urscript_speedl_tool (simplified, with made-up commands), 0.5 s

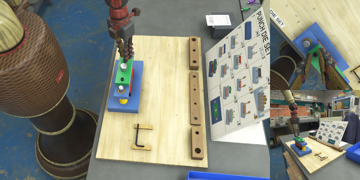R -81 738 654, 1 100 0, 75 -1 -67, 20. Base. Camera 1774, -5 84 54, 100 5 0

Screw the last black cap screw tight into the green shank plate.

speedl(in_tool([0.000, 0.001, -0.004, 0.00, 0.01, -2.20]), a=5)
rq_move(217)
set_base([0.000, 0.000, 0.000])
